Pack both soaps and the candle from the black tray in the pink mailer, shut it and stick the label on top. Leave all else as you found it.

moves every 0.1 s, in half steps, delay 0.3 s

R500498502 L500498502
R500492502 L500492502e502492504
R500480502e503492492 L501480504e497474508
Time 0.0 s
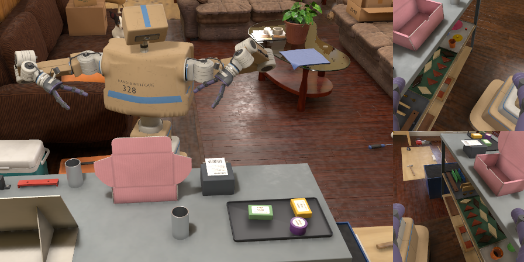C531 R374731691585543470470492405126t500426646i500574647e301729758 L510731697430561462450497586126t500575646i500426647e581718769

R501466504e506482487 L501466504e497458510
R501456504e506472487 L500454502e499448506
R500452502e506464487 L500452502e499448506
R500460502e505468491 L498460502e501454506
R500462502e503468496 L498464502e501458504
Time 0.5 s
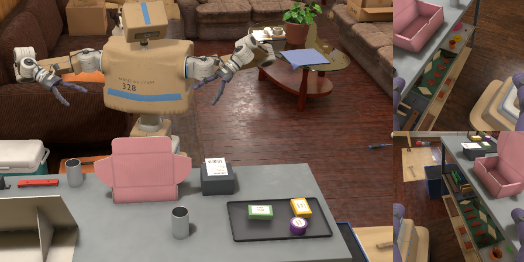C531 R374725691585543470470492405126t500426646i500574647e302727757 L510725697430561462450497586126t500575646i500426647e580713770

R500462502e503468494 L500462502e501458504
R501464504e505470493 L500464502e501462504
R500466502e503472496 L500466502e502462504
R500462502e503466496 L500462502e501458504
R500464502e503468496 L500464502e500460502
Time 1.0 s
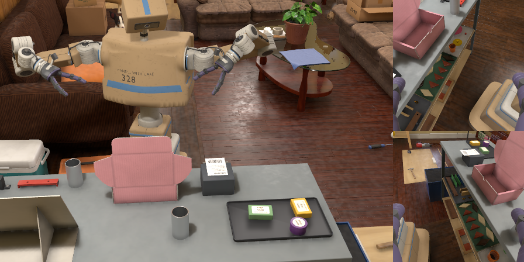C531 R374715691585543470470492405126t500426646i500574647e303718755 L510715697430561462450497586126t500575646i500426647e580700772

R500464502e503470496 L500464502e500460502
R500466502e505470495 L500464502e499458504
R500474502e504476498 L500472502e499460506
Re504486499 Le499472506
R498496502
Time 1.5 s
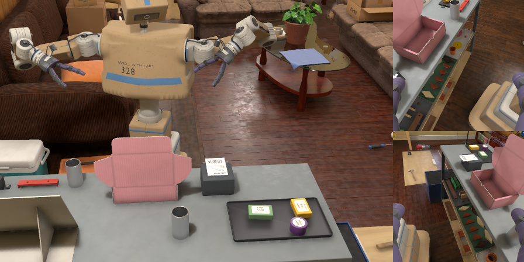C531 R374705691585543470470492405126t500426646i500574647e304709754 L510705696430561462450497586126t500575646i500426647e580689773

hold
hold
R501496504
hold
L500496502500498502500
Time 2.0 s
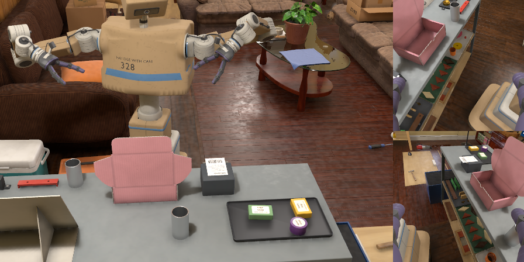C531 R374703691585543470470492405126t500426646i500574647e304706754 L510703696430561462450497586126t500575646i500426647e579683774

L500496498504494503500
L501498492511490509500
L502500486516484514500e506510483
L504502481523478519500e507516479
L505502475529472523500e509516475
L506504469536468526500e508516467
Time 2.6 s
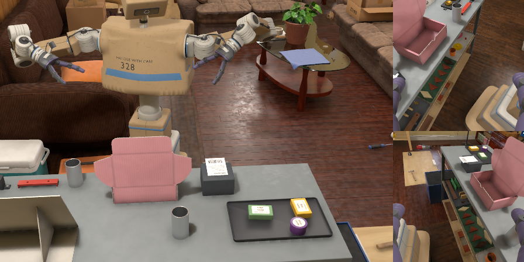C531 R374703691585543470470492405126t500426646i500574647e304706754 L510703695430560461446491584126t500575646i500426647e580683774

L506508465540462529500e508520467
L503512461546458532500e507522461
L501516460553456536500e504522455
L500520454559452537500e501518447
L500526450565450536500e503518441
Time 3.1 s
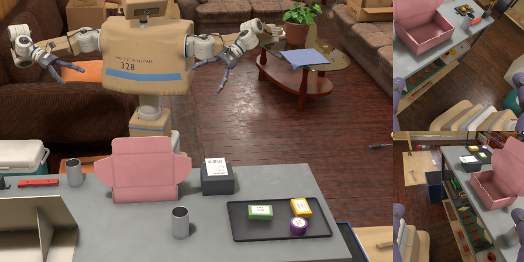C531 R374703691585543470470492405126t500426646i500574647e304706754 L511705687428555459432454558126t500575646i500426647e582688766

L496532450569448536500e498514440
L492538451573442535500e498514438
L492544451575440533500e492512437
L492546453574438529500
L490552455576436525500
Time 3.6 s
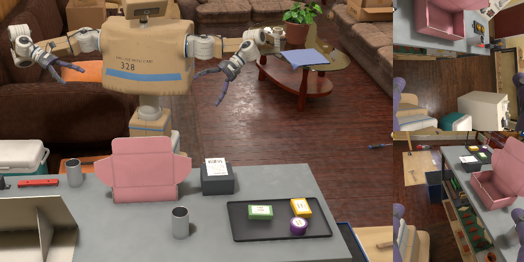C531 R374703691585543470470492405126t500426646i500574647e304706754 L511712673428555458444418489126t500575646i500426647e582693752

L491550457571434521500e480498436
L493552459571428517500e478490438
L497550462566426514500e474484439
L504550465560424509500e470482441
L508546467553424505500e469480443
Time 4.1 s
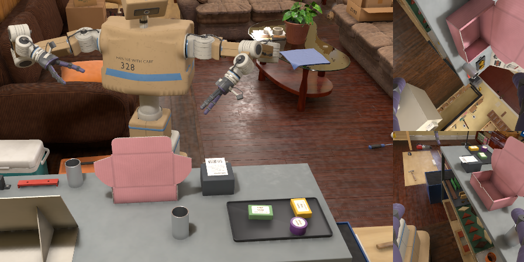C531 R374703691585543470470492405126t500426646i500574647e304706754 L509726660436566460496446416126t500575646i500426647e579695734

L514540470547422502500e467476448
L521534471540422499500e465476450
L525526473532424496500e464472454
L529518476524428495500e465472460
L531510478515432494500e468470468
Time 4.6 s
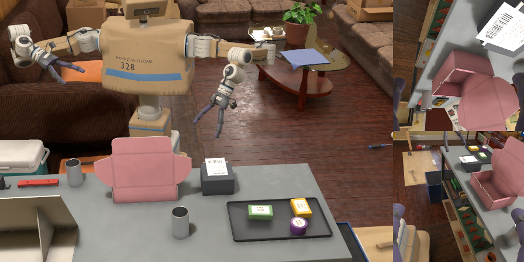C531 R374703691585543470470492405126t500426646i500574647e304706754 L511741650457582463561496421126t500575646i500426647e571690720

L534504480509436493500e468472472
L534498482505442493500e471476475
L532496484501448494500e473478479
L530492486497454494500e473476481
L527490489497462494500e478480487
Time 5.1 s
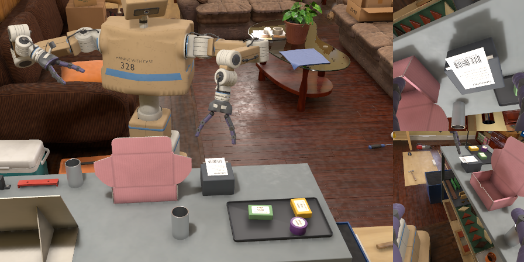C531 R374703691585543470470492405126t500426646i500574647e304706754 L520746642486591462597505477126t500575646i500426647e563682710

L521488491496470497500e480484488
L515490494496480497500
L512494498498488496500
L506496501500494498500
hold
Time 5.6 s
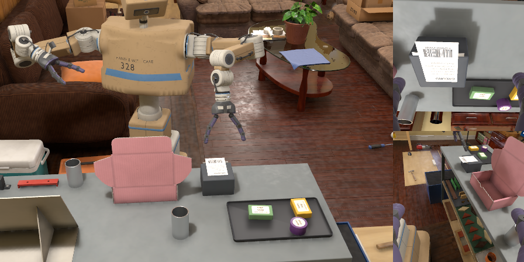C531 R374703691585543470470492405126t500426646i500574647e304706754 L528745638506591459599501517126t500575646i500426647e557677707

hold
L498498502
hold
L499496504
hold
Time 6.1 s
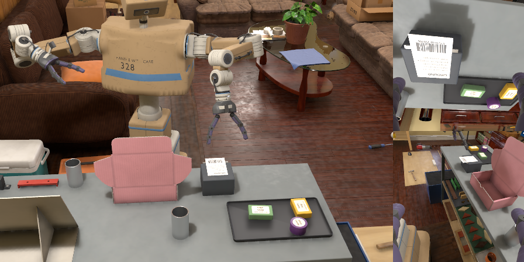C531 R374703691585543470470492405126t500426646i500574647e304706754 L530744637510591459597500523126t500575646i500426647e556676706

hold
hold
B502502500
B509508499
B517516498
B524523497
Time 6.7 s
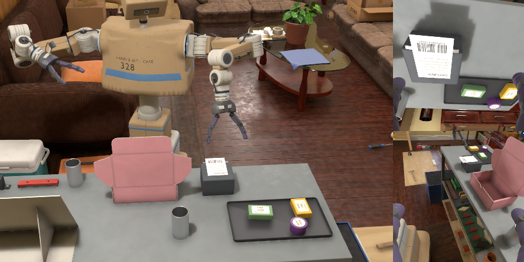C531 R374703691585543470470492405126t500426646i500574647e304706754 L530744637510591459597500523126t500575646i500426647e556676706

B531529497
B536533496
B540536496
L501496504 B541538496
B539537496
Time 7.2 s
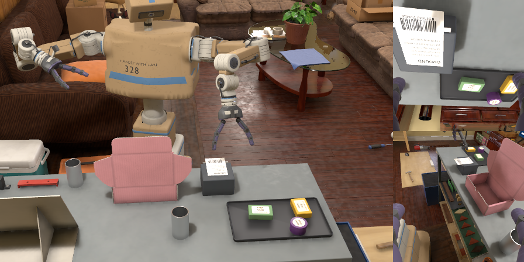C531 R381703679585543469469492405126t500426646i500574647e312706742 L536744625510591459597500522126t500575646i500426647e563676693

B537535496
B533530496
B528525497
B520519498
B511511499
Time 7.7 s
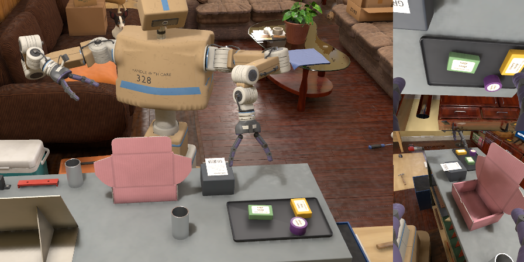C531 R396703656584543468468492406126t500426646i500574647e327706721 L550744599509591459598500521126t500575646i500426647e578676667

hold
hold
hold
hold
hold
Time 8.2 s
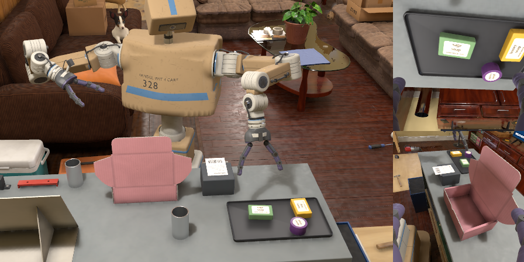C531 R402703646584544467467492406126t500426646i500574647e333706712 L556744587508591459598500520126t500575646i500426647e585676656

hold
hold
hold
hold
hold
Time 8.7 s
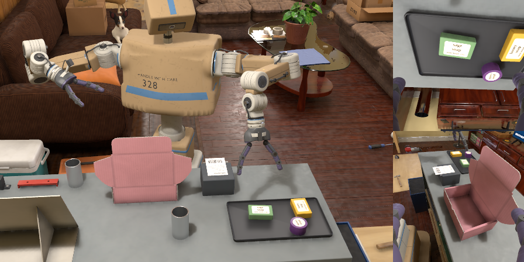C531 R402703646584543467467492406126t500426646i500574647e334706711 L556744587509591459598500520126t500575646i500426647e584676655

R496498499487494510500t500509500i500491500e496480501 L505510491502512500500t500491500i500510500
R487498492472486522500t500512500i500488500e496462502 L508524481506524501500t500488500i500512500
R480500486458476536500t500511500i500489500e498444498 L511550478506526501500t500489500i500511500
R473504481446470547500t500508499i500490499e500436500 L509568479504526501500t500496500i500499500e499528490
R469510478440464552500t500506500i500489500e502434504 L508564485502518502500t500494502i500513502
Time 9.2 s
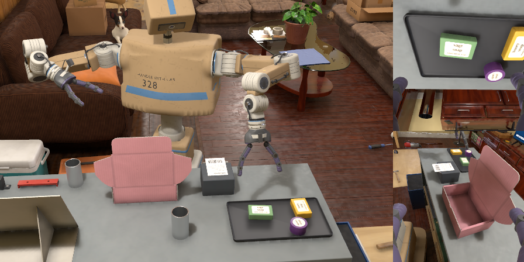C531 R400703645583545467471484406121t500431647i500568647e333704712 L556746586506591460599499514121t500569647i500432647e584677655

R467514476439456556500t500505500i500489500e506434499 L505546493500508500500t500502500i500504500
R465522476441452558500t500506500i500490500e512436497 L502524500t500500499i500502499
R465528476443448560500t500507500i500496500e513446492 L500506502498502500500t500499499i500498499
R467534476447446561500t500508500i500496500e516454486 Lt500489501i500516501
R467540476451444561500t500501500i500498500e516466482 Lt500498500i500500499
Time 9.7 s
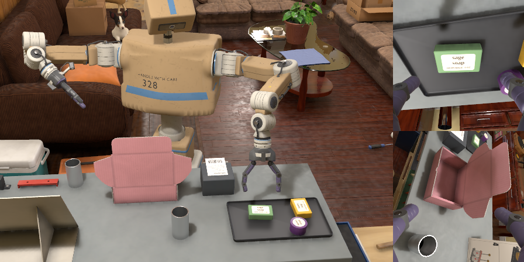C531 R392707639569563465522435427091t500443646i500551647e333688713 L558761581499593463600500498101t500561647i500444648e584683653

R467546476455440560500t500504500i500485499 Li500497499
R467552476459438562500t500501500i500499500 Lt500504499
R466560474462434563500t500504500
R466564474467432561500 L500496502
R466572474473434556500 Li500499500
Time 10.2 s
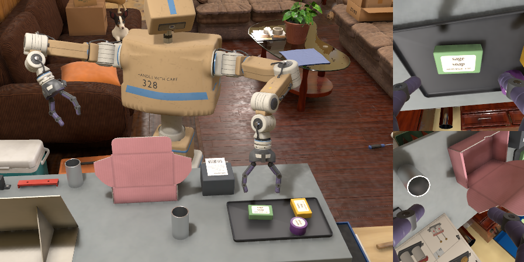C531 R382719631549579463582444489073t500451646i500541647e337677710 L558761581499593462600500497097t500558647i500444647e585684653

R466578474478442549500
R471576479486460534500
R476562485492478519500
R487534494497492508500
R498510500499498504500
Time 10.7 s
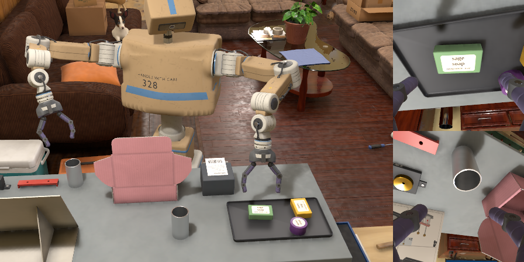C531 R372738623527589464586494550075t500454646i500546647e340677703 L558761581499593462600500497100t500559646i500442647e585683653

hold
hold
hold
hold
R501496504
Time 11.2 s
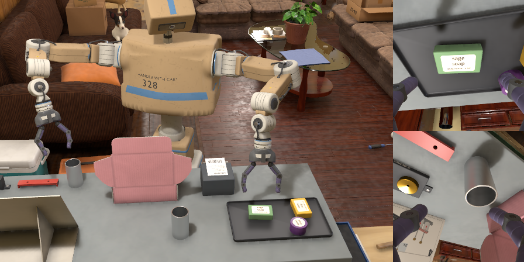C531 R369745621524590464583500556075t500454646i500546647e341680700 L558761581499593462600500497100t500559646i500442647e585683653

hold
R501496504
R501496504
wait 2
L499518494t500497500i500505500
L498540484t500489501i500515501
L499548480t500495501i500507501
L500544484t500502500i500497500
